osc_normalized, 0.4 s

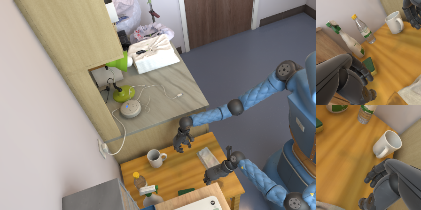R 713 -290 579, -35 5 -94, 93 -12 -35, 36, tips 17 21 124, 26 73 125, 6 73 125, -15 75 121. L 648 -45 602, 9 -1 -100, -99 8 -10, 19, tips 17 -29 123, 25 -64 125, 6 -65 124, -14 -64 121. Camera 858 520 1914, -5 -67 -74, -94 28 -19

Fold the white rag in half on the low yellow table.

[-0.023, 0.040, -0.032, 0.021, -0.118, 0.395, 0.45, 0.000, 0.028, -0.006, 0.003, -0.025, -0.004, 0.000, -0.012, -0.004, 0.002, -0.021, 0.000, 0.000, -0.001, 0.000, 0.000, 0.000, 0.000, 0.62, 0.000, 0.000, 0.000, 0.000, 0.000, 0.000, 0.000, 0.000, 0.000, 0.000, 0.000, 0.000]
